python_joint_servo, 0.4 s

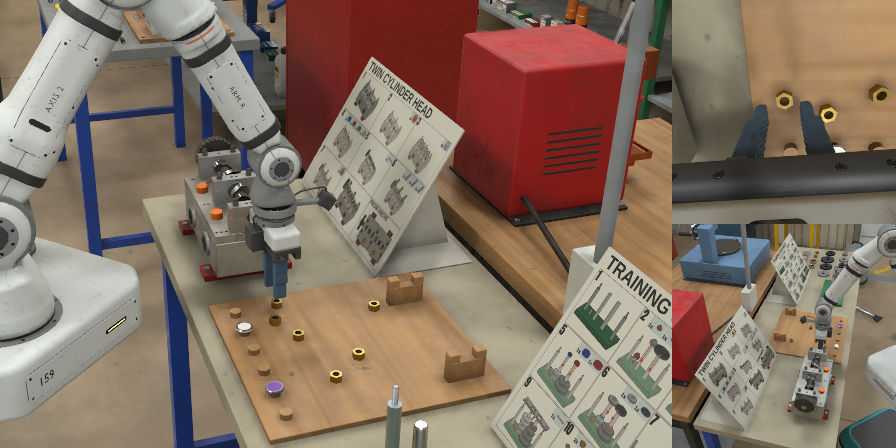R joints -49 26 125 0 28 -3, 338 316 42, 0 0 -100, 78 -63 0, 30. Torso joints 491. Base. Camera 1043 -884 871, -40 80 -46, 89 46 2
arm.servo_j([-0.848, 0.460, 2.188, 0.007, 0.491, -0.052])
arm.gripper.move(0.030)
torso.move(0.491)
base.move(0.000, 0.000, 0.000)

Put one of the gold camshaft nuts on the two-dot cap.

arm.servo_j([-0.847, 0.472, 2.189, 0.008, 0.478, -0.070])
